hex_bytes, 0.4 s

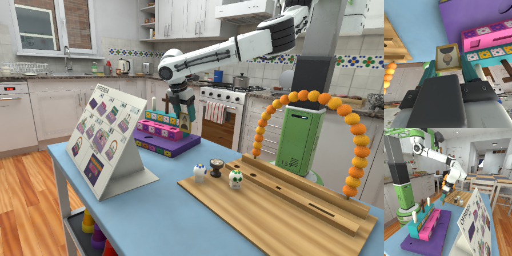R -14 214 821, 23 93 30, -80 0 60, 59. Base. Camera 375, 2 30 95, 100 -6 0

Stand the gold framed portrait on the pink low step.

741CB27E97D37F678879A800800800
